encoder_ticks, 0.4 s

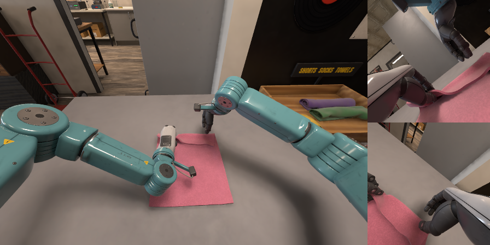R joints 77 25 -63 91 46 -86 58, 596 -91 875, -14 10 -98, 99 1 -14, 25, tips 15 27 124, 21 67 125, 4 67 125. L joints 94 16 -123 110 -5 -95 126, 568 43 853, 67 -4 -74, -74 -6 -67, 0, tips 14 -38 126, 21 -52 126, 3 -48 126. Torso joints 226. Base. Head 0 43. Camera 185 0 1285, 73 0 -68, 0 -100 0
2922,2329,1333,3089,2570,1075,2703,25,15,27,124,21,67,125,4,67,125,3123,2226,651,3305,1990,963,3476,0,14,-38,126,21,-52,126,3,-48,126,226,0,0,2048,2048,2536

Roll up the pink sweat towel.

2906,2314,1323,3065,2564,1083,2699,25,15,27,124,21,67,125,4,67,125,3123,2226,651,3305,1990,963,3476,0,19,-74,108,19,-29,114,6,-35,119,226,0,0,2048,2048,2536
